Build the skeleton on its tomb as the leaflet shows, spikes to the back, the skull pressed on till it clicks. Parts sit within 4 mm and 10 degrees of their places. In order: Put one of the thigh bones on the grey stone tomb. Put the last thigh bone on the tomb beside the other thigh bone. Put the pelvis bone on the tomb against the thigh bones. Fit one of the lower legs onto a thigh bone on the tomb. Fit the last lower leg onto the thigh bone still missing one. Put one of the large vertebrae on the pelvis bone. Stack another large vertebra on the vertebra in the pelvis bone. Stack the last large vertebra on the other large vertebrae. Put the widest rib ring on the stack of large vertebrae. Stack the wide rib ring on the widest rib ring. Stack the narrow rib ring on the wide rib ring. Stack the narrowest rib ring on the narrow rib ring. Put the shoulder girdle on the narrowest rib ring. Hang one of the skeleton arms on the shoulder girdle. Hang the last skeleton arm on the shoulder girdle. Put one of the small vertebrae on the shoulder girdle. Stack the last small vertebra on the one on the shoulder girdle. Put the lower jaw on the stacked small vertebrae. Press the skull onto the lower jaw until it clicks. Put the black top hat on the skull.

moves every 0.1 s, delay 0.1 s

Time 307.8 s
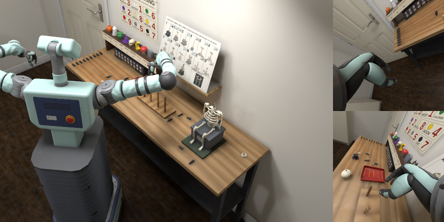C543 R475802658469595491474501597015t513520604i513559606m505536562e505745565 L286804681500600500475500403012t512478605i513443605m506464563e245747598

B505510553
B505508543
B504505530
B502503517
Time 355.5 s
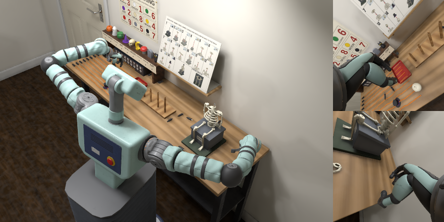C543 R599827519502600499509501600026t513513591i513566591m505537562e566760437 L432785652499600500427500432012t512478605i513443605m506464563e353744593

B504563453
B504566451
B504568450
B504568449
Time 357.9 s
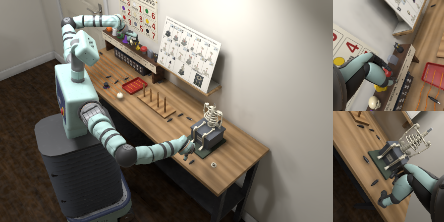C543 R534827515502600498555501583026t513513591i513566591m505537562e463760459 L450785711500600500403500475012t512478605i513443605m506464563e354744700

R506501499500503500500
R513504500500507500500
R519507501501511501500
R524508501501515501500
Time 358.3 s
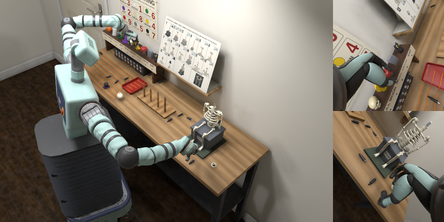C543 R538828515501600498561501579026t513513591i513566591m505537562e464763460 L450785711500600500403500475012t512478605i513443605m506464563e354744700

R525509500501517500500
R525509500501517500500
R525509500501517500500
R525508500501518500500
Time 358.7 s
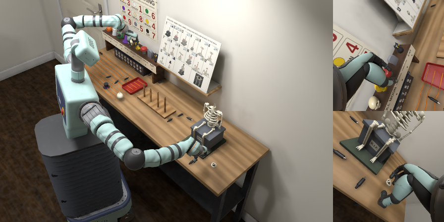C543 R550833515498600500579501561026t513513591i513566591m505537562e470771464 L450785711499600500403500475012t512478605i513443605m506464563e354744700

R525508501501518500500
R525509501501517499500
R525509500501517499500
R524508500501515499500
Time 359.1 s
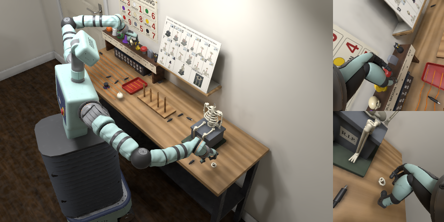C543 R562838516498600503592501538026t513513591i513566591m505537562e476778471 L450785711499600500403500475012t512478605i513443605m506464563e354744700

R520506500501512499500
R514504500501508499500
R506502500500504499500
R501499499
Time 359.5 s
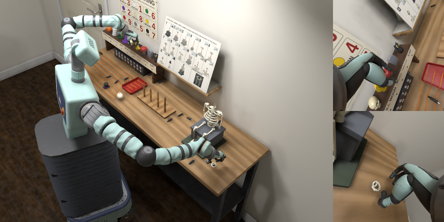C543 R570841516498600505597500524026t513513591i513566591m505537562e481783478 L450785711499600500403500475012t512478605i513443605m506464563e354744700

hold
hold
hold
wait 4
R498508504
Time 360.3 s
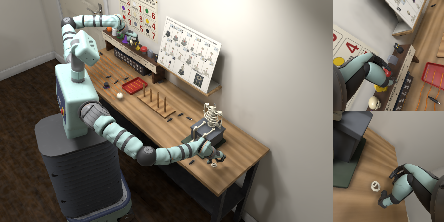C543 R570841516499600505597500523026t513513591i513566591m505537562e482783478 L450785711499600500403500475012t512478605i513443605m506464563e354744700

R497517507500501500500
R497520506
R497519505
R498515502
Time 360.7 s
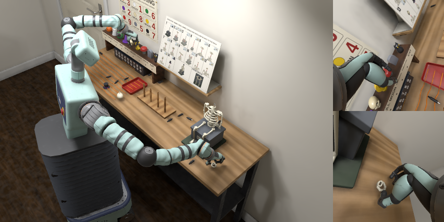C543 R569848518499600505597500522026t513513591i513566591m505537562e482786480 L450785711500600500403500475012t512478605i513443605m506464563e354744700

R499510501
R499504500
hold
hold
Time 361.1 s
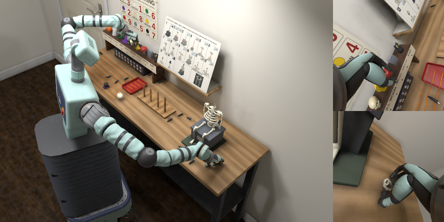C543 R569852519499600505597500522026t513513590i513566591m505537562e482789481 L450785711500600500403500475012t512478605i513443605m506464563e354743700

R499501499t500502500i500497500
Rt501505500i501495500
hold
Ri500496500
Ri500496501
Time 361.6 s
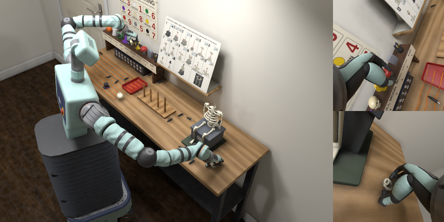C543 R569853519499600505598500522020t514516590i514562591m505537562e482789481 L450785711500600500403500475012t512478605i513443605m506464563e354744700

Ri500496501
Rt500502500i500496501
Rt500503500i500496500
Rt500504500i500496500
Rt500499500i500499500
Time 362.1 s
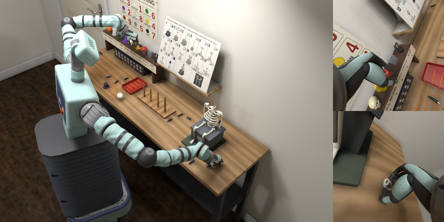C543 R569853519499600505598500522014t514520590i514557591m505537562e482789481 L450785711500600500403500475012t512478605i513443605m506464563e354744700

Rt500502499i500498499m500500499
Ri500497499m500500497
Rt500504500
Ri500496500m500500497
Rm500500497
hold
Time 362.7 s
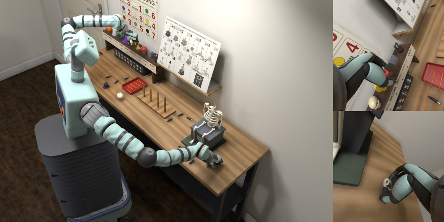C543 R569853519499600505597500522014t514520590i514557591m505537559e482789481 L450785711500600500403500475012t512478605i513443605m506464563e354744700

hold
R499499500m500500497
R499497500
R499494500
R499492499
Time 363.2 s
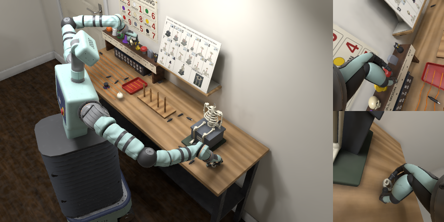C543 R569852519499600505597500522013t514521591i514557592m505537555e482789481 L450785711499600500403500475012t512478605i513443605m506464563e354744700

R499490499
R499490500
hold
hold
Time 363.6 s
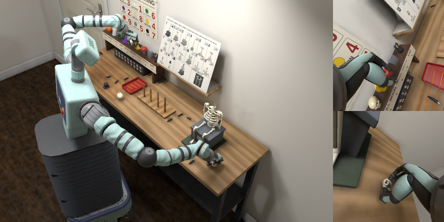C543 R569849519499600505598500522013t514520591i514557592m505537554e482787480 L450785711500600500403500475012t512478605i513443605m506464563e354743700

hold
hold
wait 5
R498489505500503500500
R497478511500507500500
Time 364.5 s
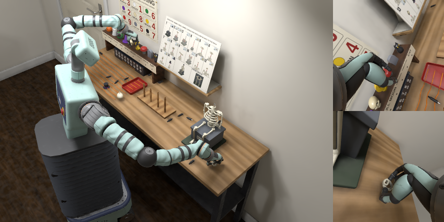C543 R569848519499600505598500522013t514520591i514557592m505537554e482787480 L450785711499600500403500475012t512478605i513443605m506464563e354743700

R496468518501511500500
R496461523501515501500
R496459525501517501500
R496459524501518500500
